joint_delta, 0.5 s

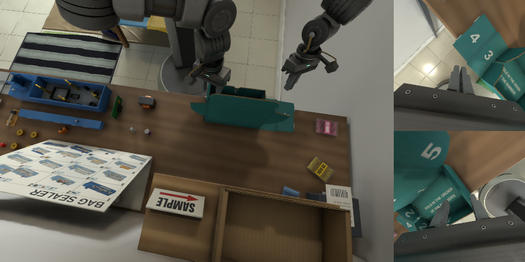R joints 102 -2 -111 98 -70 0 57, 496 -1 874, 17 -1 -99, -73 -67 -12, 47. L joints 99 47 -117 114 -55 -17 -15, 531 294 841, 31 -10 -94, 18 -97 16, 4. Torso joints 683. Base. Camera 781 -104 1456, -26 3 -97, 23 97 -3

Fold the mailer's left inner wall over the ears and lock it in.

R369574597425586433855523 L390564478477723411069496 T499
